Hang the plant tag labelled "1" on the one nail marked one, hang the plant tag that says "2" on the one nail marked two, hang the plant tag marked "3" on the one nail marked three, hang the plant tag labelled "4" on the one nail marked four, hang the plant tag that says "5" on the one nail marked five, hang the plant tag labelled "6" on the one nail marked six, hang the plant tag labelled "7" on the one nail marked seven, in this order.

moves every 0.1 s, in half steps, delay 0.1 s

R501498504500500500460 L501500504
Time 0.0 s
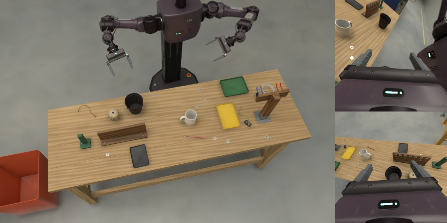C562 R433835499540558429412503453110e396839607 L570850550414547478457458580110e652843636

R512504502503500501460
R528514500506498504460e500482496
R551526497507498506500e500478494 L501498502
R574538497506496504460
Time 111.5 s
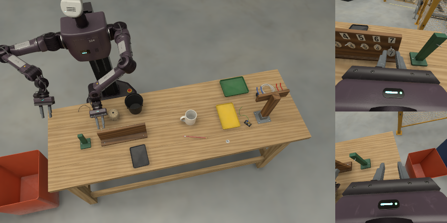C562 R310878441506565424400500492036e241831533 L390909436520542412402500478024e438832512

hold
hold
L503500503
L504502500
L504502499
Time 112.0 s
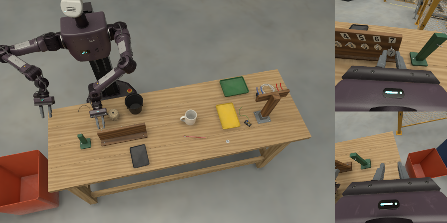C562 R310878441506565424400500492036e241831533 L390910436520542412402500478024e438832512

L503500497
L502500495
L502502495
L502502495
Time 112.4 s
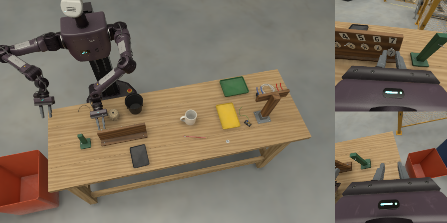C562 R310878441506565424400500492036e241831533 L390910435520542412402500478024e438831512

L503502497
L502500499
hold
hold
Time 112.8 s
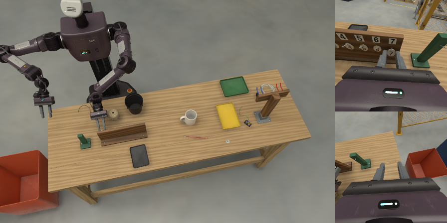C562 R310878441506565424400500492036e241831533 L391911434520542411402500478024e437831512

L503500497
L503502492
L503504492
L504502494500500500515
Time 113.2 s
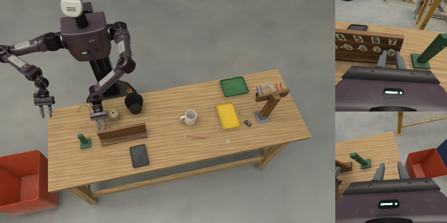C562 R310878441506565424400500492036e241831533 L391912432520542412402500478024e437831512

L504500499500502500512
hold
hold
hold
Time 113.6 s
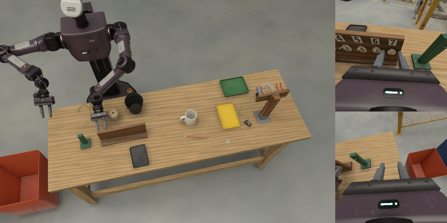C562 R310878441506565424400500492036e241831533 L391912431519542411402500479039e436831512

L501498502
hold
hold
hold
L498492518500500500524e499498496
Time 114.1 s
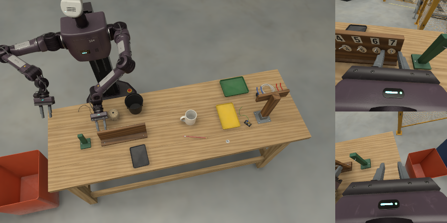C562 R310878441506565424400500492036e241831533 L391912431519542411402500479036e436831512

L494484535e505498502
L490468551510498503500e519500505
L488454563519498505500e529496508
L490438558524500506500e530482510
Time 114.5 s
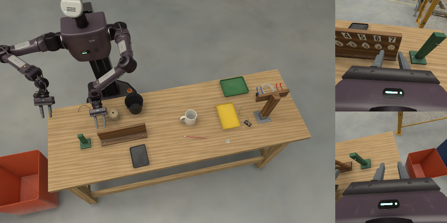C562 R310878441506565424400500492036e241831533 L389907439519547414402500479047e439830512

L493428543526500505500e518466508
L494428535523498504500e504446509
L492438533517498504500e491432510
R501498502 L491462538e481440507
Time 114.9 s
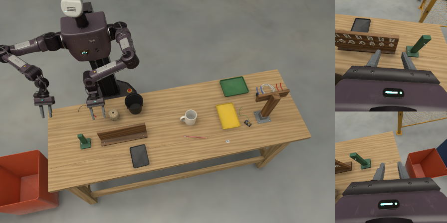C562 R310878441506565424400500492036e241831533 L387893448517562423402500479060e443823514

L493486542500500500500e476454505
L494500535497500499500e477474501
L498506522497500499500e480486499
L501504513
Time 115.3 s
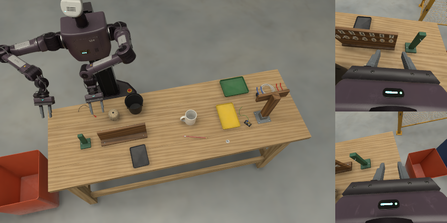C562 R310878441506565424400500492036e241831532 L386890456516562423402500479060e439812516

hold
hold
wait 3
L501500502
hold
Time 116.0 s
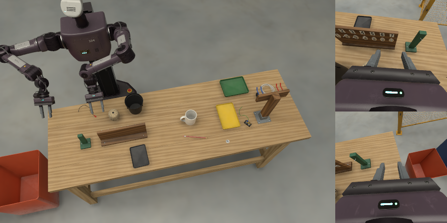C562 R310878441506565424400500492036e241831532 L386891456517562423402500479060e438811516

hold
hold
hold
hold
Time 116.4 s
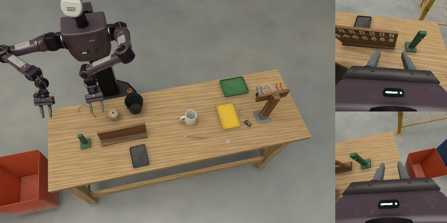C562 R310878441506565424400500492036e241831532 L386891456517562423402500479060e438811516

hold
hold
hold
hold
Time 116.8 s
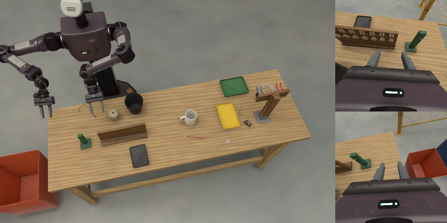C562 R310878441506565424400500492036e241831532 L386891456517562423402500479060e438811516

done
